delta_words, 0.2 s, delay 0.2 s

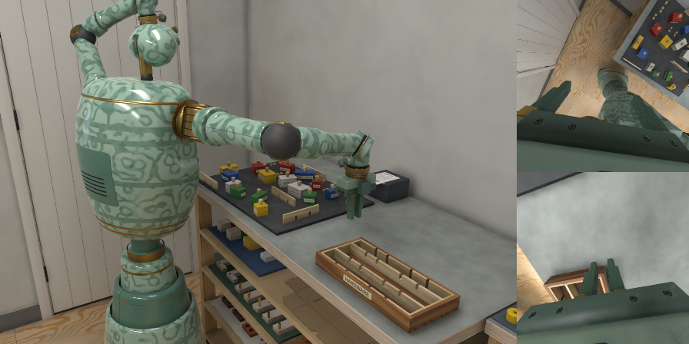R 274 586 1235, 0 100 -1, 86 0 51, 18. L -388 195 1773, 6 100 7, 77 0 -64, 110. Base. Camera 680, 0 34 94, 100 1 0

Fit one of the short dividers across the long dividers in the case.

R near 1 tipaway 0 L left 1 near 1 B542562500
